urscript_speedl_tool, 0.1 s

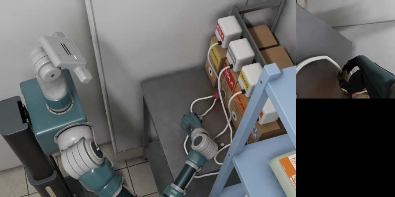R 188 1460 739, 42 71 56, -80 -1 61, 22, tips 15 27 124, 24 63 126, 7 64 125, -10 41 58, -22 41 53. Base. Camera 1498, 0 86 51, 100 0 0

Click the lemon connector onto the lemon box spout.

speedl(in_tool([-0.065, 0.045, -0.138, 0.13, 0.00, 0.12]), a=5)
rq_move(235)
set_thumb([0.000, 0.000, 0.000])
set_index([0.000, 0.000, 0.000])
set_middle([0.000, 0.000, 0.000])
set_ring([0.000, 0.000, 0.000])
set_little([0.000, 0.000, 0.000])
set_base([0.000, 0.000, 0.00])
